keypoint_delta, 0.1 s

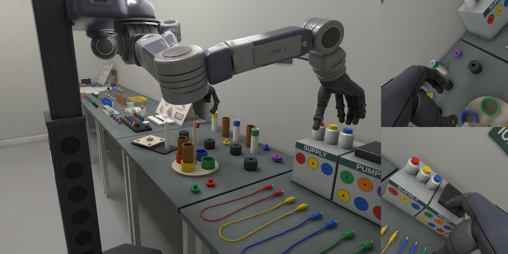R 357 182 639, 0 100 0, 86 0 50, 96, tips 15 -12 123, 21 106 124, 4 106 125, -13 107 122, -28 104 102. L 54 232 987, 0 100 2, -96 1 -28, 48, tips 15 -15 124, 24 -78 125, 7 -78 125, -10 -40 66, -21 -39 59. Base. Camera 1245, 0 29 96, 100 1 0

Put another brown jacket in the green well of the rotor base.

R500500499 L537514535495500501506499494t500500500i500500500m500500500r500500500l500500500
